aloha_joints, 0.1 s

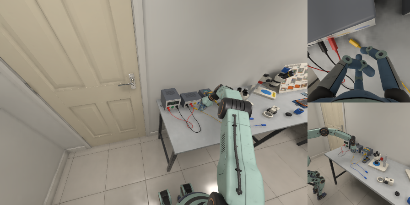R joints 37 67 43 29 62 89, 588 -362 800, 26 23 -94, -70 -62 -34, 20, tips 0 27 99, 12 7 147, -12 7 147. Torso joints 247. Base. Camera 54 192 1498, 70 -16 -70, -22 -98 0
[0.645, 1.163, 0.744, 0.503, 1.085, 1.547, 0.14, 0.000, 0.027, 0.099, 0.012, 0.007, 0.147, -0.012, 0.007, 0.147, 0.247, 0.000, 0.000, 0.000]

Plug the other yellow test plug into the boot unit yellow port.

[0.639, 1.175, 0.726, 0.501, 1.087, 1.556, 0.14, 0.000, 0.027, 0.098, 0.012, 0.007, 0.147, -0.012, 0.007, 0.147, 0.247, 0.000, 0.000, 0.000]
